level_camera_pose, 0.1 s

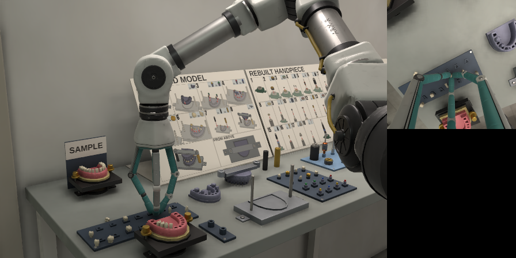R -78 394 828, 0 100 0, 93 -1 -37, 2, tips 0 -9 199, 6 5 200, -6 3 199. Base. Camera 417, 0 25 97, 100 -1 0
R481598457500600500593499463002t500500500i500500500m500500500 B500500500

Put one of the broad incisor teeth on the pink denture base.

R481591457500600500593499464000t500504499i494495497m504498498
